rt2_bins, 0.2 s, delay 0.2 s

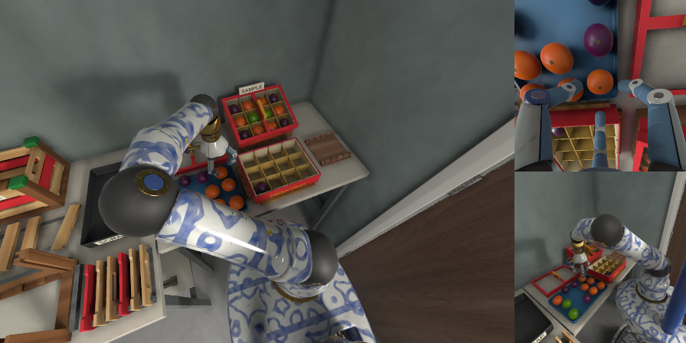R 461 147 76, -1 -1 -100, 87 -50 0, 60, tips 0 -38 146, 33 19 146, -33 19 146. Base. Head -16 56. Camera 9 132 671, 54 -15 -83, -27 -96 0

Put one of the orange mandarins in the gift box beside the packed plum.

0 128 128 128 128 128 129 147 128 128 128 128 128 128 128 128 128 128 128 128 128 128
